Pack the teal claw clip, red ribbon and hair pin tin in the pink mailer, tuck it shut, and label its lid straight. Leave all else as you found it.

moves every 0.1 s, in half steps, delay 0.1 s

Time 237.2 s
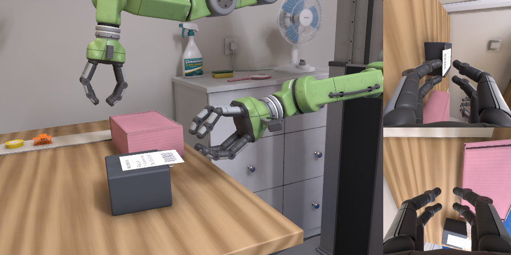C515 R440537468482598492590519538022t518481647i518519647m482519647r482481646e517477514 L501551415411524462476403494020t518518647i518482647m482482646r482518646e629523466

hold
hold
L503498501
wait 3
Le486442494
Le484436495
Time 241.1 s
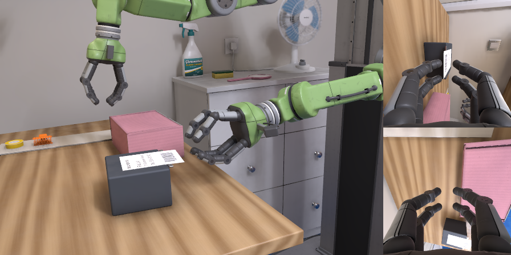C515 R440537468482598492590519538022t518481647i518519647m482519647r482481646e517477514 L498553414410521462480402495020t518518647i518482647m482482646r482518646e626523465

L466514492499500509500e460500486
L468510493498500507500t500495500i500505500m500505500r500495500e457496484
L463510491498500507500e453494484
L464506493498500507500t500495500i500505500m500505500r500495500
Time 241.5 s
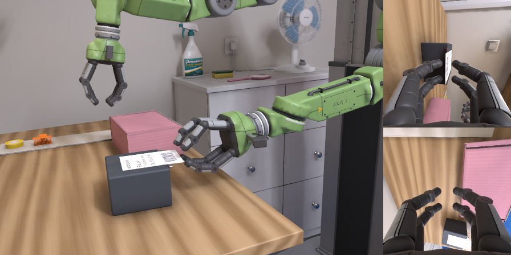C515 R440537468482598492590519538022t518481647i518519647m482519647r482481646e517477514 L492556412409517461484401496016t518515647i518484647m482484647r482516647e620523462

L470504497t500495500i500505500m500505500r500495500
Lt500495500i500505500m500505500r500495500
Lt500495500i500505500m500505500r500495500
Lt500495500i500505500m500505500r500495500
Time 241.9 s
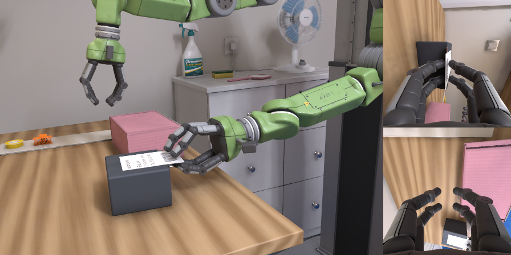C515 R440537468482598492590519538022t518481647i518519647m482519647r482481646e517477514 L487557411409514461486401496003t518509647i518490647m482490647r482510647e614523460

Lt500496500i500505500m500505500r500495500
Lt500498499i500503499m500503499r500497499
L503498501t500494496i500509495m500509495r500491495
L503490501t500490494i500515492m500515492r500486492
